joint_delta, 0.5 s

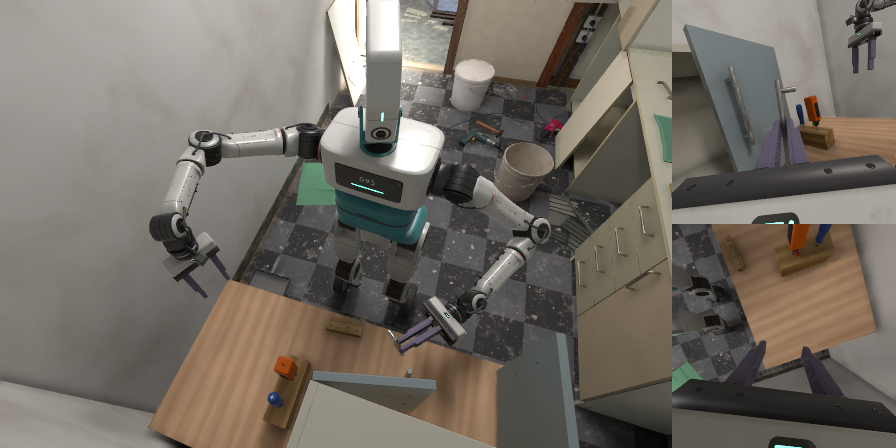R joints 113 47 -104 75 -71 90 -42, 550 -307 286, 6 14 -99, 93 -37 1, 66. L joints -24 53 -1 118 -4 17 -134, 478 234 212, 80 -59 7, -58 -81 -9, 11. Torso joints 394. Base. Camera 760 229 1187, -49 -27 -83, -41 91 -6

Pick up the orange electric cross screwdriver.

R501503500504499498501500 L500498500502499499499489 B513502655
